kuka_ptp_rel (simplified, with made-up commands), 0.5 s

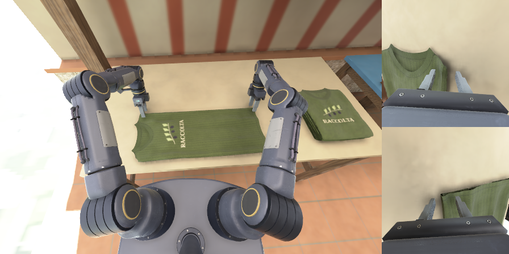R joints 17 75 15 28 -38 93 -99, 605 -355 35, -31 -2 -95, -95 -6 32, 50. L joints 10 64 5 57 -25 78 -81, 559 269 35, -32 -2 -95, 95 7 -32, 50. Torso joints 534. Base. Camera 43 0 732, 52 0 -86, 1 -100 0

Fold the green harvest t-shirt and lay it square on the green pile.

R: PTP_REL {A1 3.91, A2 -17.31, A3 2.36, A4 26.10, A5 1.05, A6 -17.37, A7 5.98}
L: PTP_REL {A1 -1.19, A2 -13.25, A3 0.07, A4 17.16, A5 -2.07, A6 -13.83, A7 4.34}
